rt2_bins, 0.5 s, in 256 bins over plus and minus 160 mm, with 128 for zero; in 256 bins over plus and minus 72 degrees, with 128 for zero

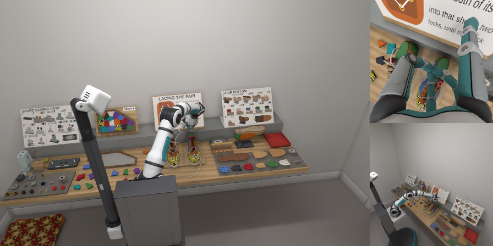R 720 -258 207, 47 30 -83, -40 -76 -51, 0, tips 0 -7 132, 95 -31 143, 5 6 133, -6 7 133, -89 -29 145. Base. Camera -838 -131 1203, 85 -6 -53, -10 -99 -5

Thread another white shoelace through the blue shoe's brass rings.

0 139 106 80 129 123 135 255 128 128 128 128 128 128 128 128 129 128 128 128 128 128 128 128 128 128
